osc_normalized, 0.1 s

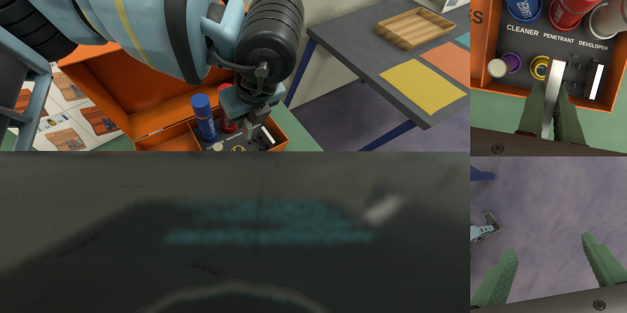R 28 -670 225, 0 -1 -100, -29 -96 1, 71. L 360 -19 207, 19 10 -98, 45 -89 0, 12. Base. Head 0 66. Camera 125 0 523, 41 0 -91, 0 -100 0

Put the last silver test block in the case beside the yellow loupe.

[0.000, 0.000, 0.000, 0.000, 0.000, 0.000, -0.29, 0.042, -0.073, -0.047, 0.000, 0.000, 0.000, 0.86, 0.000, 0.000, 0.000, 0.000, 0.000]
